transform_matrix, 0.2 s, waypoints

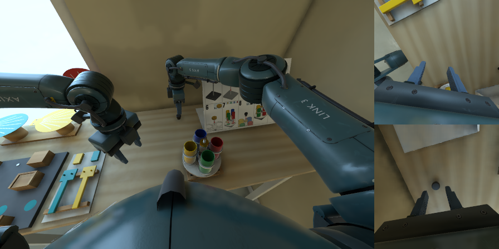R 591 -6 73, 1 0 -100, -100 -10 -1, 43. L 326 148 133, 1 -1 -100, 88 -48 1, 54. Base. Head -5 47. Camera 109 -7 471, 68 -6 -73, -9 -100 0
right matrix: 0.097 -0.995 0.012 0.591 -0.995 -0.097 0.004 -0.006 -0.003 -0.012 -1.000 0.073; gripper: 0.043
left matrix: 0.482 0.876 0.005 0.326 0.876 -0.482 -0.008 0.148 -0.005 0.009 -1.000 0.133; gripper: 0.054
base: 0.000 0.000 0.000
head: -0.086 0.820

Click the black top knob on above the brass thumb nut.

right matrix: 0.096 -0.995 0.013 0.592 -0.995 -0.096 0.004 -0.006 -0.003 -0.013 -1.000 0.064
left matrix: 0.482 0.876 0.005 0.325 0.876 -0.482 -0.008 0.148 -0.005 0.009 -1.000 0.133
head: -0.084 0.819
